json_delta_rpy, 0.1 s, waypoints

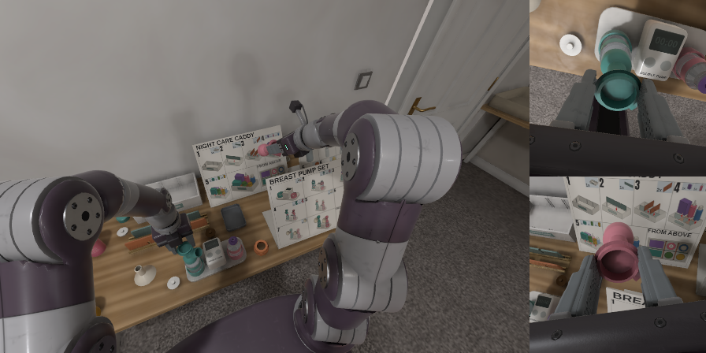R 501 -271 399, 73 26 -64, 34 -94 1, 42. L 397 91 190, 0 -3 -100, 7 -100 3, 46. Base. Camera 16 -31 809, 65 -26 -71, -38 -93 0

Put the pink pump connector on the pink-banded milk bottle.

{"right": {"position": {"x": 0.3, "y": 0.4, "z": 0.0}, "grip": 0.35}, "left": {"position": {"x": -0.4, "y": 0.0, "z": -1.2}, "rotation": {"roll": 0.0, "pitch": -0.1, "yaw": 0.0}, "grip": 0.38}, "base": {"forward": 0.0, "left": 0.5, "turn_left": 0.0}}
